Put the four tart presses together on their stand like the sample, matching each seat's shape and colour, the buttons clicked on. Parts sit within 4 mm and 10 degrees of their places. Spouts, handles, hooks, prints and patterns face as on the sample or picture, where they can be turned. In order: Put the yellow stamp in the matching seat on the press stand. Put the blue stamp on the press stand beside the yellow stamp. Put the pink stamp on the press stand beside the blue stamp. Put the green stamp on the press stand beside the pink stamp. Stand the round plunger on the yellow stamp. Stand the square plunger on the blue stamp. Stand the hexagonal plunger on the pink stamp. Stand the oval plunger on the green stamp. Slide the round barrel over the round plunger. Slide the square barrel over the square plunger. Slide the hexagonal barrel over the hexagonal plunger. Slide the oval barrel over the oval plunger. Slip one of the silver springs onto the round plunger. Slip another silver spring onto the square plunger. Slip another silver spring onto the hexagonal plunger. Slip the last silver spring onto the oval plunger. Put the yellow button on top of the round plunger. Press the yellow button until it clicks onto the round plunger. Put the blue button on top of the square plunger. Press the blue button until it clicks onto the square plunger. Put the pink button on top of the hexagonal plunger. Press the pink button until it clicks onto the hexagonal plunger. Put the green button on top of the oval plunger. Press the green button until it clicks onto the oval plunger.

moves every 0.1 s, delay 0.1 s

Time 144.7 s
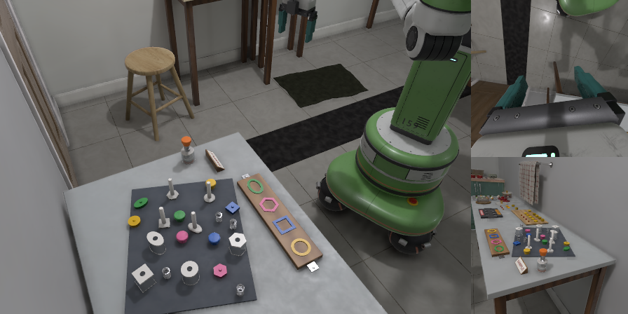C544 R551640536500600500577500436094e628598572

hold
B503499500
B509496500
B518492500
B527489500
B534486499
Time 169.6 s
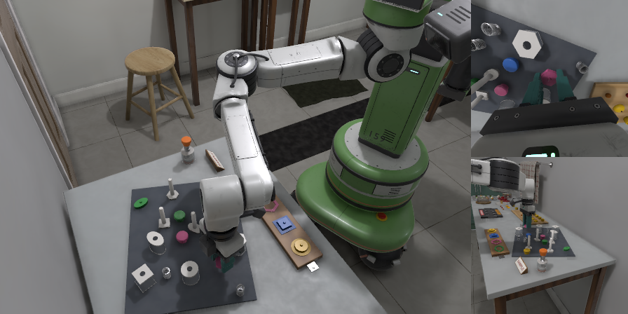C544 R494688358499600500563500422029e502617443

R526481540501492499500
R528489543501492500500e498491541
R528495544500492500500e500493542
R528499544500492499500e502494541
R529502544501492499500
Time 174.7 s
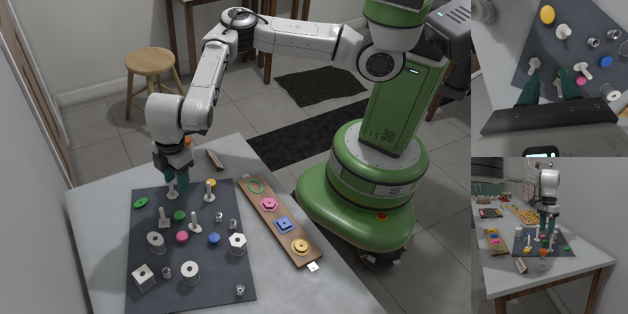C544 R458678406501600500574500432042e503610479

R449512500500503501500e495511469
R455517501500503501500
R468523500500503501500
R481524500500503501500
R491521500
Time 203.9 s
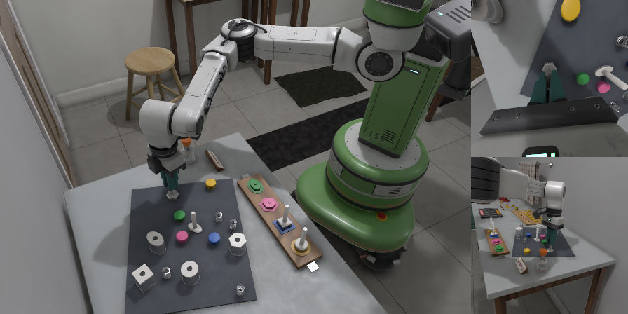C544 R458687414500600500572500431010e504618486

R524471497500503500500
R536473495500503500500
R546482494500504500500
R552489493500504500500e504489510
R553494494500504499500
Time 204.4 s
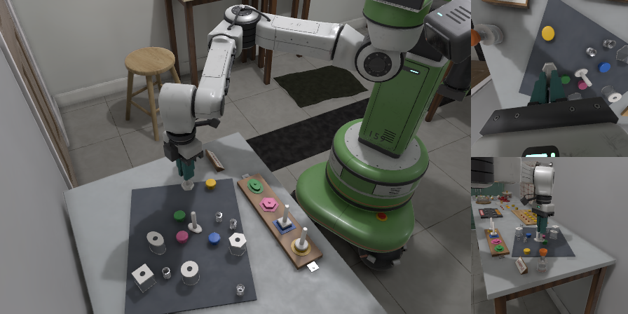C544 R475674411499600500568500426010e506609492

R553497493500504499500
R554499493500504499500
R554500493500504499500e500497500
R553501493500504499500
R551503493500504500500
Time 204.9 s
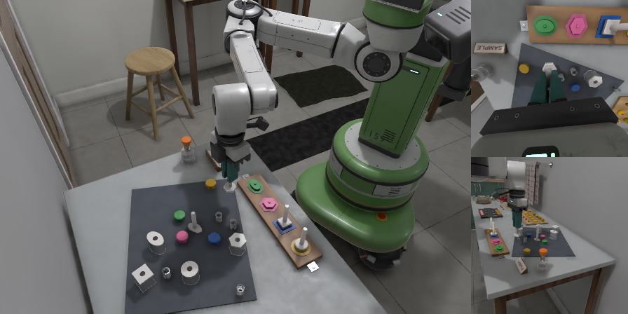C544 R501673408500600500563500422010e507608493

R547504494500503500500
R539506495500502499500
R529508496500502499500
R516510498
R505509499
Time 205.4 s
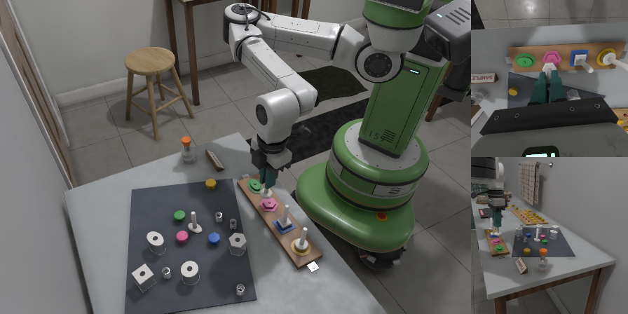C544 R524676404500600500558500419010e505610488

R500506500
hold
hold
hold
R500504500
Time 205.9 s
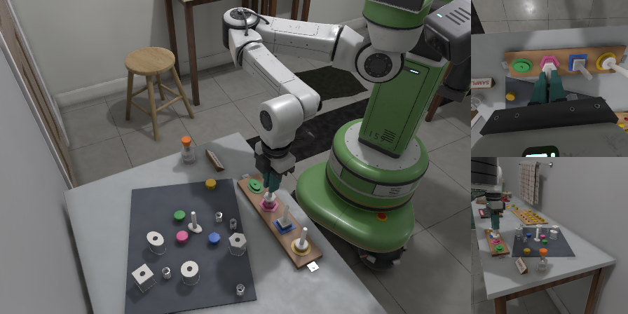C544 R525679404500600500558500419010e505612488

R500509500
R500512500
R500511500e499504499
R500508500
R500504500
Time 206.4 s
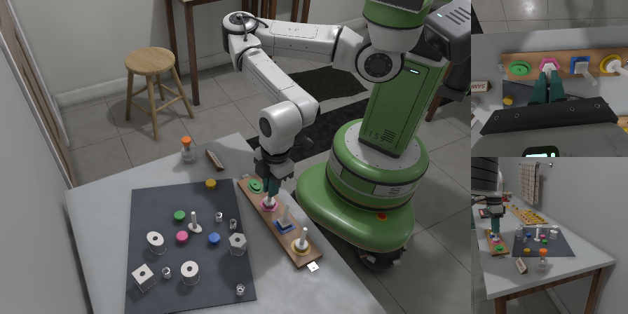C544 R525683404500600500558500419010e505614487

R500504500
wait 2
R500502501500501500513
R500500501
R500499500500500500500
R500499500
hold
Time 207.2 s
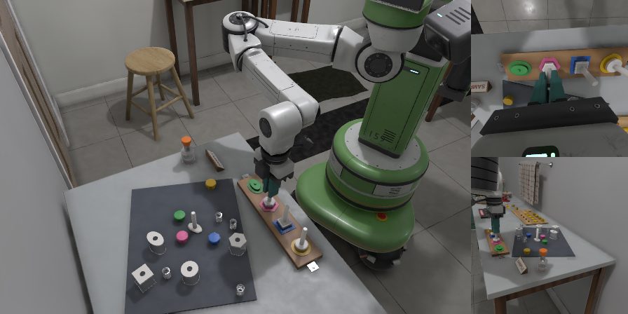C544 R525683404500600500558500418015e505614487

hold
hold
hold
R500493500500500500504
R500484500
R496473499
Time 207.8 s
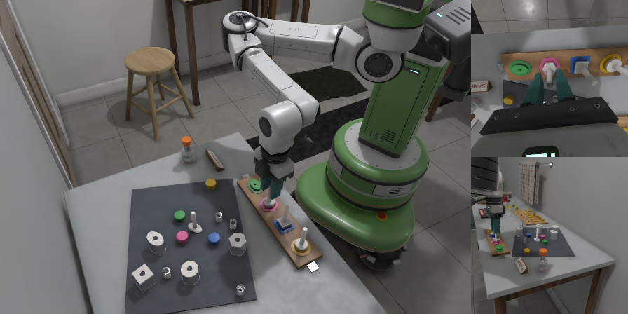C544 R525681404500600500558500418027e505612488

R489467496
R473474490500499500500
R459487484500498500500e498490490
R451495481500497500500
R449498480500497500500
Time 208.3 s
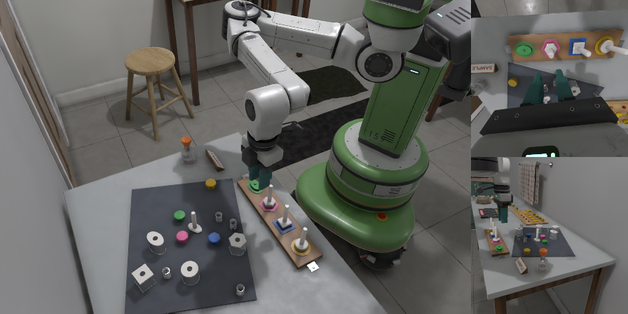C544 R511670399500600500559500420027e504605484

R449500480500498500500
R450502481500498500500
R451504482500498501500e495505475
R455507483500498501500e496504476
R465512486500498501500e497506479
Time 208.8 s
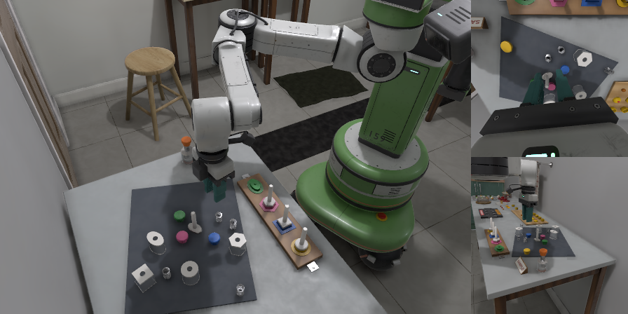C544 R487670390501600500562500422027e502608475

R476516491
R488515495
R496511498
R500507500
hold
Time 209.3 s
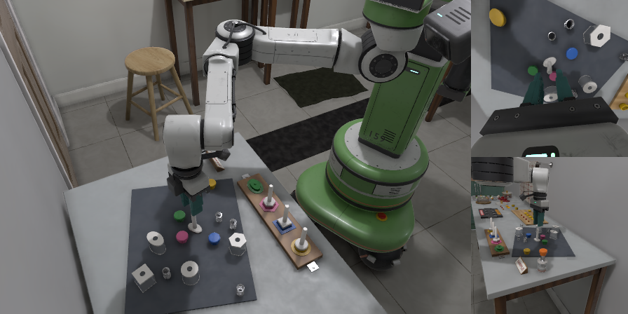C544 R476677386500600500564500423027e501612468

hold
hold
R500505500
R501512500
R501518500
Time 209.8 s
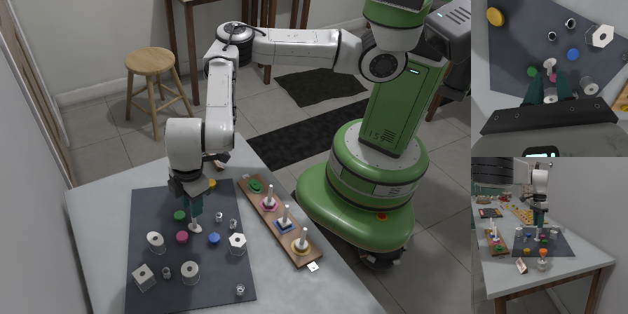C544 R476680386500600500564500423027e501614468

R500521500
R500518501
R500511501500499500481
R500505500
R500503500
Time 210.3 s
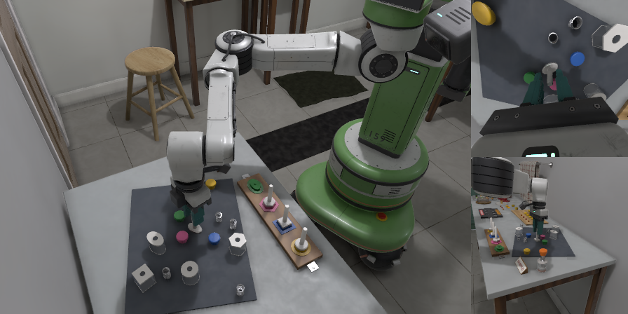C544 R476688386500600500564500424024e501618468

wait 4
R500500500500500500497
hold
hold
R501493500500501500500e500493501
R502485501500502500500e500487503
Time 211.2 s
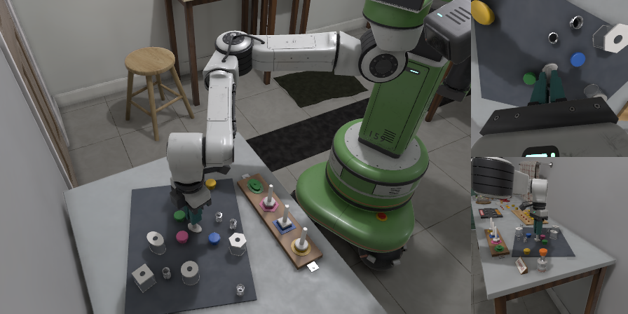C544 R476688386500600500564500423010e501618468

R507476506500506500500
R515471513500510500500
R525472522500512500500
R533480530500513500500
R538489534500514500500e509489539
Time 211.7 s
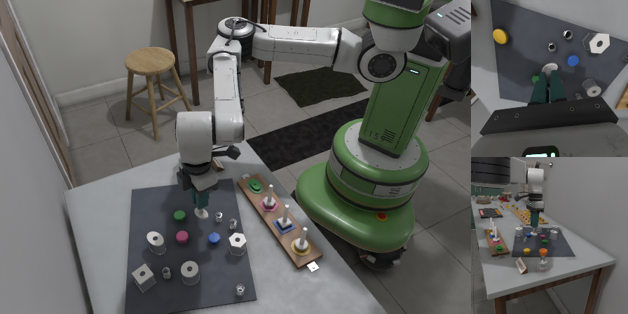C544 R484675393500600500552500414010e503610479

R539494534500514500500e510492537
R540498535500514499500e512494537
R540500534500513499500
R538503533500513499500
R534503530500512499500
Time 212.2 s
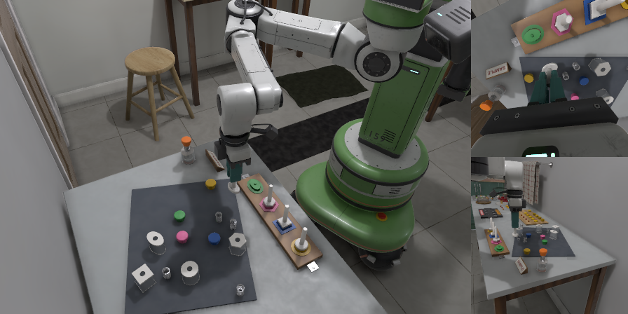C544 R505673411499600500529500404010e509608499

R528507524500510499500
R521509517500508500500
R511510509
R504509503501501499500
R500506500
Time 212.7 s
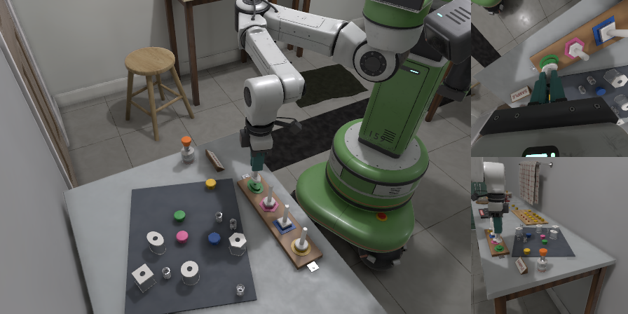C544 R516677421499600499515500401010e513611506

hold
hold
R500500500
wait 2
R500504500
R500509500500499500500
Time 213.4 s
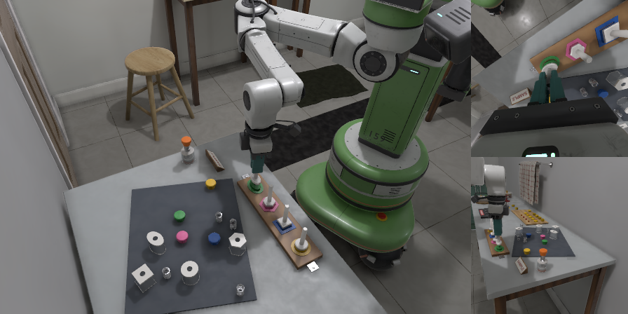C544 R516679421500600500515500401010e513611506

R500511500
R500511500
R500508500e499502499
R500505500
hold
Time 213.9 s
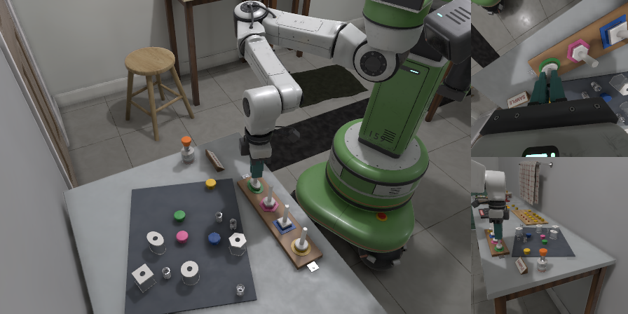C544 R516683420500600500516500401010e513614506

hold
R500502500500500500513
R500500500
hold
hold
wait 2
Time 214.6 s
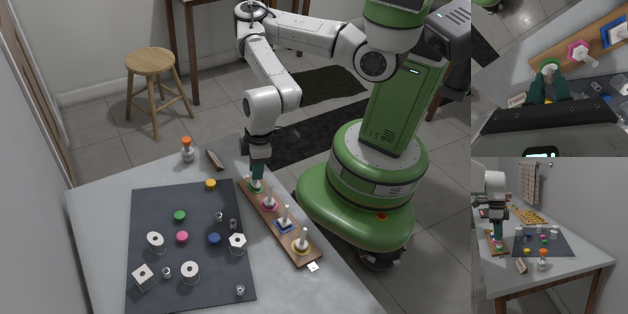C544 R516683420500600500516500401023e513614506

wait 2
R500491500500500500533
R499483499
R495475491500498500500
R489472481500496500500
R482478467500494500500
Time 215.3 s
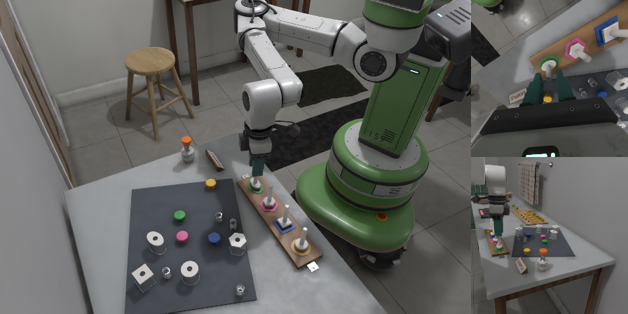C544 R514675418500600500518500402037e511608502

R476488457500493500500e482493457
R472495452500492500500e483495452
R471497451500492500500
R472499451500493500500
R472499451499493501500
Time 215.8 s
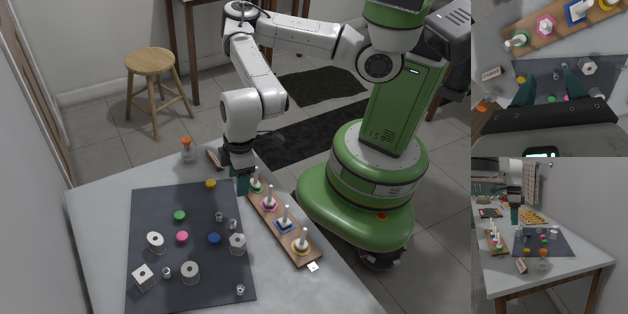C544 R500670394501600500531500405056e503607477

R472500452499492501500e494502453
R472501452500492501500e497500451
R472503451500493501500e500504449
R472507452500493501500e502509448
R473512455499493501500e505510450
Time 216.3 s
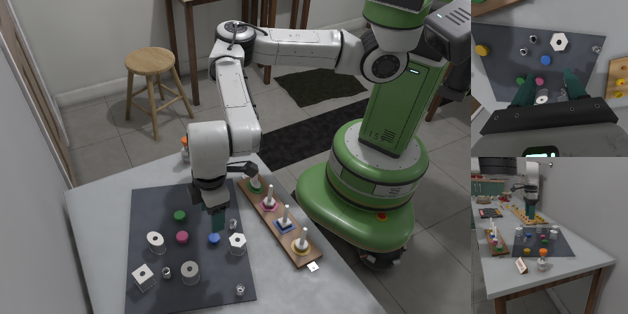C544 R485671368500600500543500410056e501609450

R476518460499493501500
R483525471500494501500
R490525483500495501500
R495521493
R498514498
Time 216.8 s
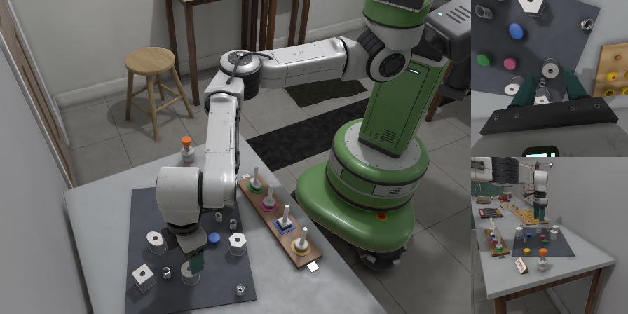C544 R476682353500600501553500415056e504617433

R499507500
hold
hold
hold
R500505501
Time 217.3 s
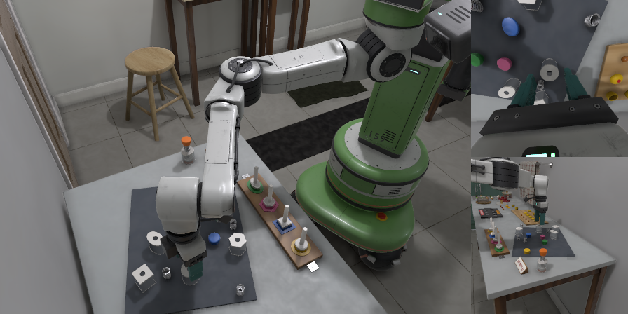C544 R476685352500600500553500415056e504618433

R500510501
R500516500
R500518500e501507497
R500516500
R500509500500500500479
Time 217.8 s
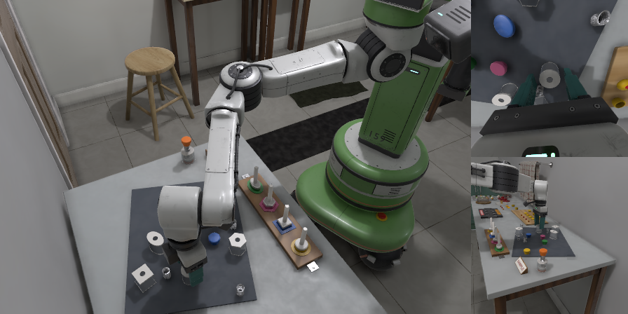C544 R476692353500600500553500415056e505621433

R500505500
R500502500
hold
hold
hold
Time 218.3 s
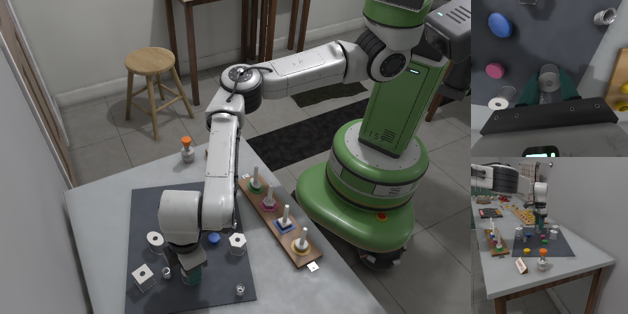C544 R476694352500600500553500415039e505622432

hold
R500500500500500500495
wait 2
R500493501
R501484501
R503470501
R507460502e497477508
R515455505
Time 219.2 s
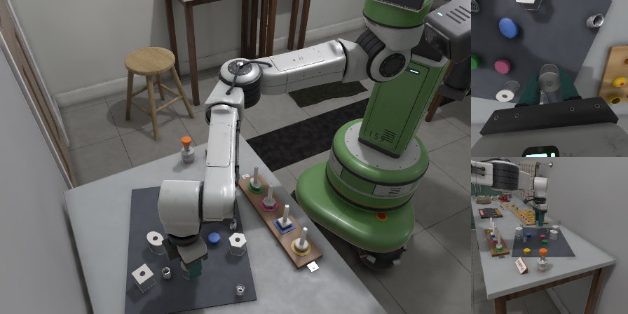C544 R477682353500600500553500415039e504616435

R524456507
R535463510e497476519
R543470512e497479520
R548481514e497487518
R550488515e498489516
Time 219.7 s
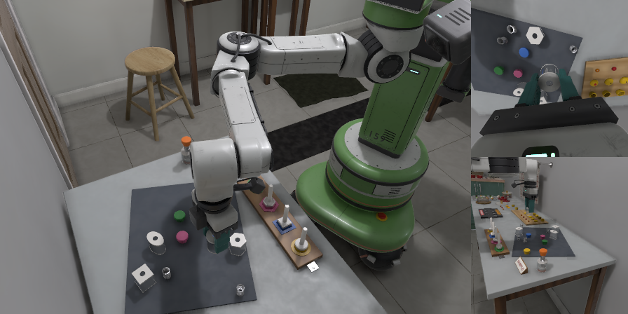C544 R496664358499600500553500415039e502605444

R553496516500500499500e499493513
R553498515
R553500515
R553501515
R551502515e500497500
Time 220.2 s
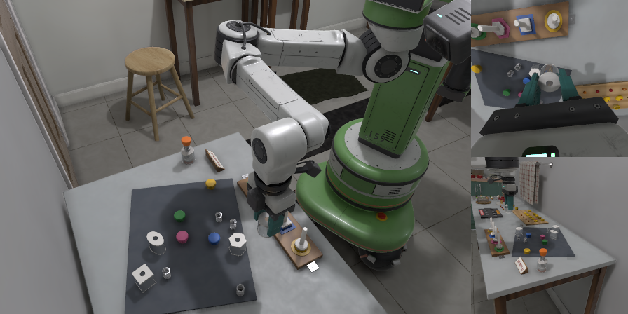C544 R524663366499600500553500415039e502603449

R547504513e501496495
R538507511
R529509508
R516509504
R506509501
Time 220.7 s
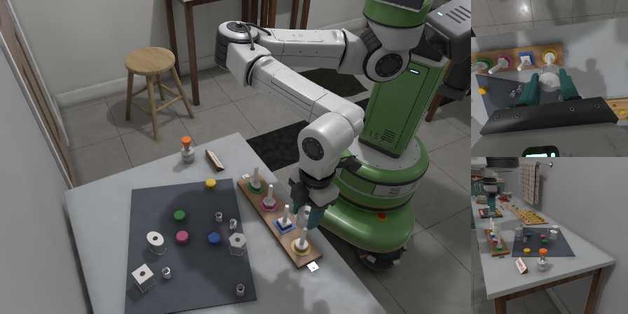C544 R542667371500600500553500415039e502603447

R500506500
hold
hold
R500500501
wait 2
R500506500
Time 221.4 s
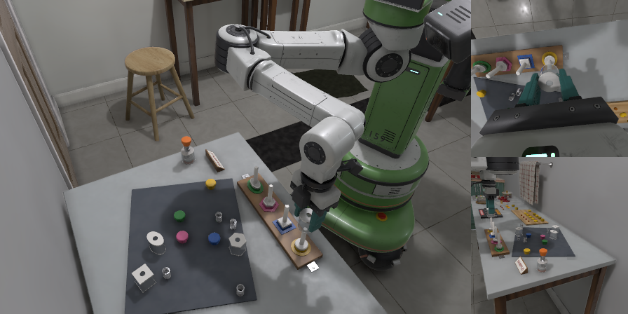C544 R542669371500600500553500415039e502605447

R500513500
R500519500
R500521501
R500522500
R500522500
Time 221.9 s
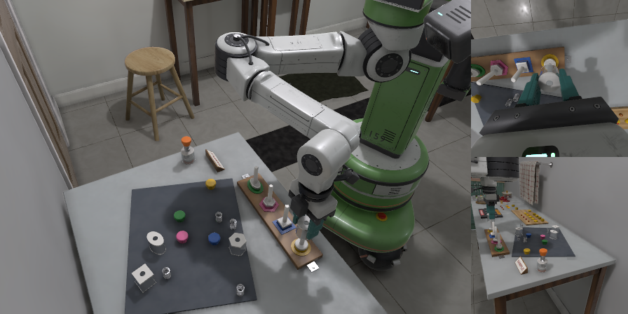C544 R542679371500600500553500415039e501611447

R500522500e500511498
R500522500
R501518500
R501514500
R500510500
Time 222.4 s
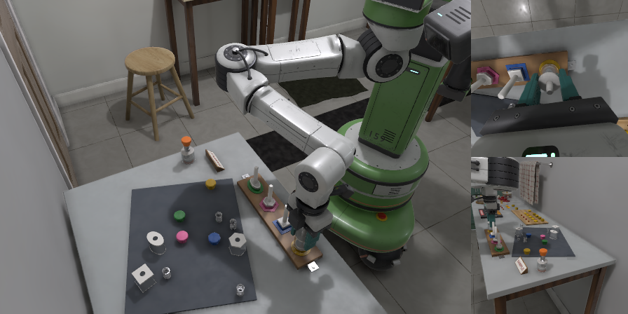C544 R542689371500600500553500415039e501617446

R500507500
hold
hold
R500500500500500500513
hold
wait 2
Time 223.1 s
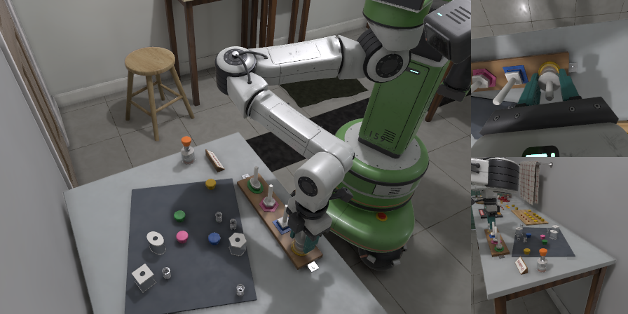C544 R542691371500600500553500415039e502619446

hold
R500499500
hold
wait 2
R500492501
R500483501
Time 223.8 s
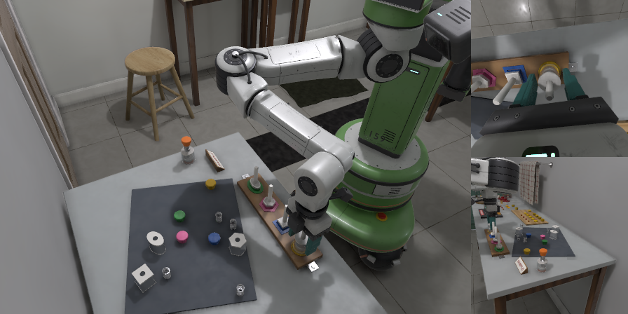C544 R542691371500600500553500415052e501618446

R500470500e499480501
R497462499
R482466495499498501500
R464478491499497502500
R452488489499497502500e499492511
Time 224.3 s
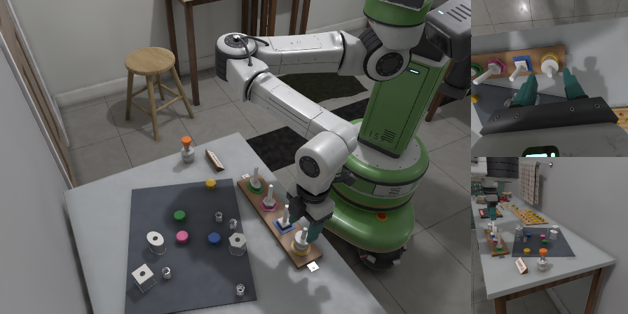C544 R537675370499600499555500416052e501608449

R448494487498496503500e500494507
R446498486498496503500e500497504
R446499487498496503500
R446499487497496503500
R447500487497496503500
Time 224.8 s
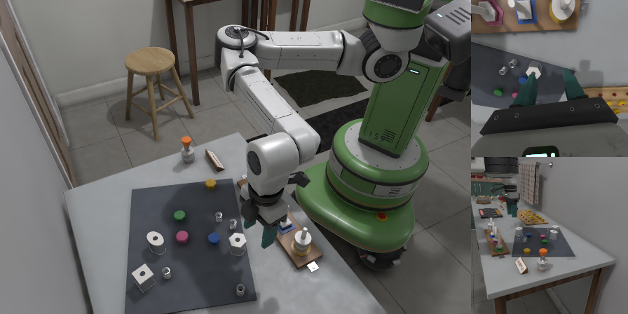C544 R508673363495600496561500420052e501608451

R447500486498496503500e501501493
R447500486498496504500
R447499486497496504500
R447500486497496503500
R447502486e503505478
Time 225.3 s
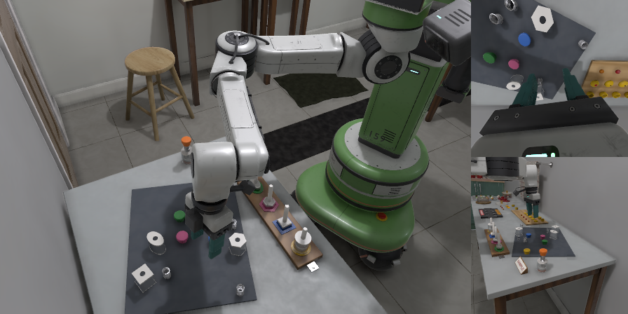C544 R483673357490599491566500425052e501609447

R448504486e506504470
R450508487e509507467
R455514488e510513463
R467516491
R480520494
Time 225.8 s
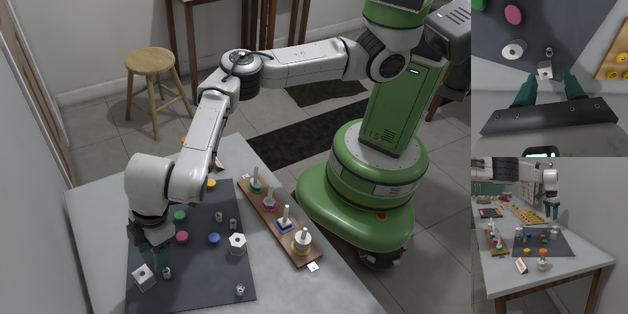C544 R455676351490599490567499426052e505614431

R490518497
R497513498
R500507499
hold
hold
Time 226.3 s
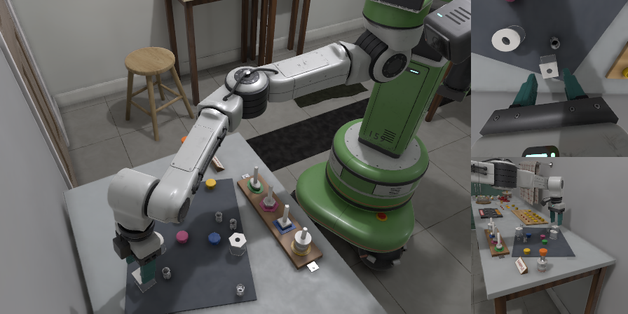C544 R450684349489599490567500426052e508619424

hold
R500505500
R501511500
R501517499
R501519499
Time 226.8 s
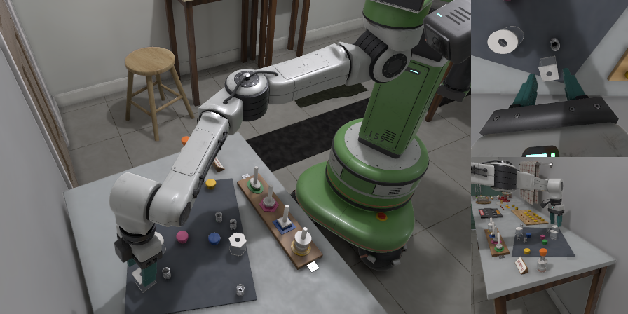C544 R450688349489599490567500426052e508621423

R501517500
R500511501500500500480
R499506501
hold
hold
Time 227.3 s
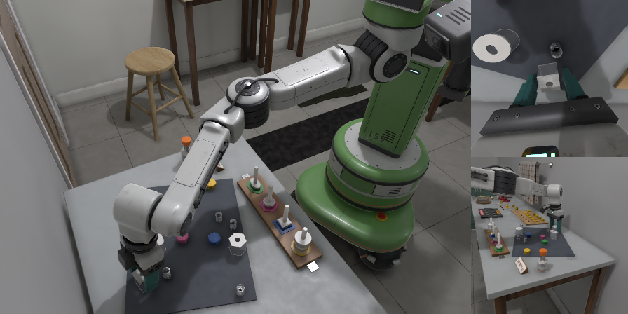C544 R450694349489599490567500426049e509625422

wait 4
R500500500500500500494
hold
hold
R501493500
R501484500500501500500e498488504
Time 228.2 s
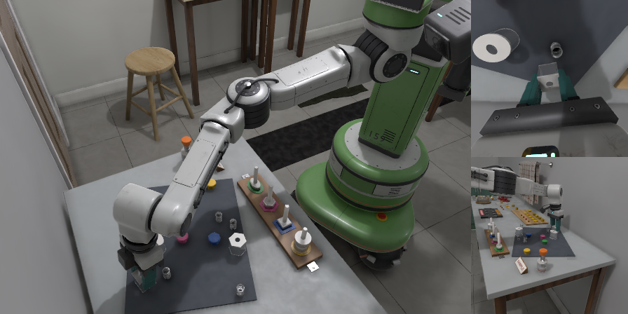C544 R450693349489599490567500426035e509624422

R503470501500502500500e495480508
R507460503500502500500e492477514
R515455507500503500500e489474525
R522455512500504500500e489471533
R532462516500504500500
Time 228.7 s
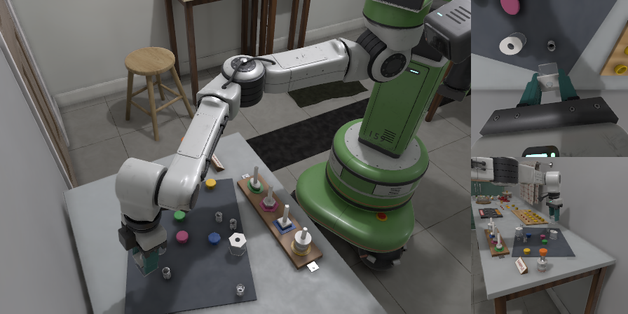C544 R456673352488599490563500423035e504612433

R540471519500503499500
R545481522500503499500
R548488523500504499500e495487534
R549494523501504499500e498488531
R549499523501503499500e499492529
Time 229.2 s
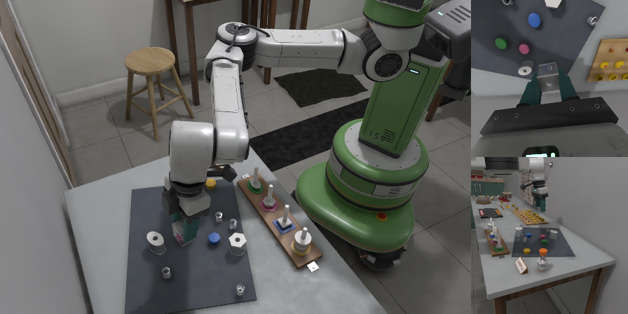C544 R479663363487599491558500419035e501603453

R550501523500503499500e499497526
R550500523500504499500e500495523
R550501523500504499500e501494519
R550501523500503499500
R550500523500503499500
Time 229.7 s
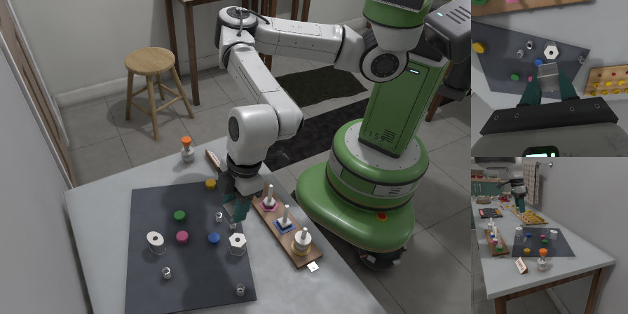C544 R506663375487599492553500415035e502600465

R549501523500504499500
R547502522501504499500e501496506
R544504520501503499500e501496501
R537506517500502500500e500499501
R527508513500502500500
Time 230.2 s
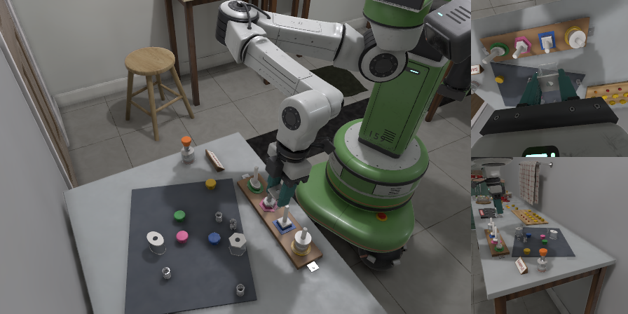C544 R529665386486599493548500412035e502599468

R515510507
R506510501
R501506500
R499502500
hold
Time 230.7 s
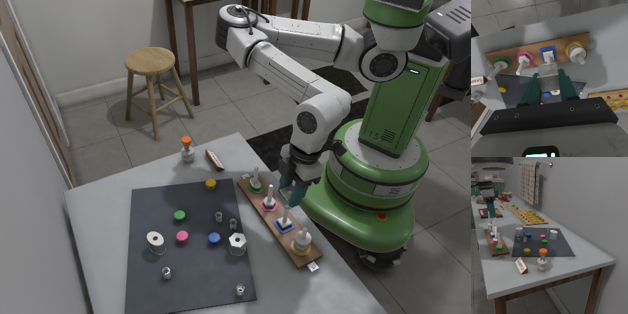C544 R533669388486599493547500412035e502602468

hold
hold
R500506500
R500513499
R500519500
R500521500
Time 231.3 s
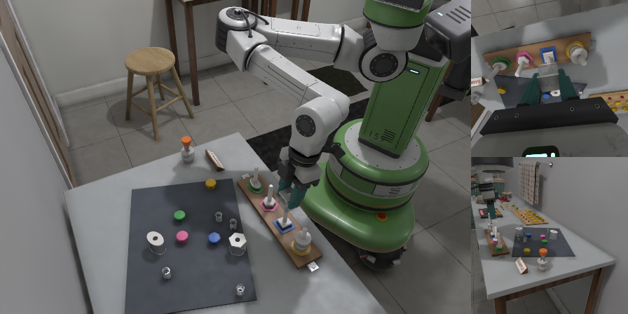C544 R533673387487599493547500412035e501605467

R500522500
R500522500
R500522500
R500521500e499512498
R500518500
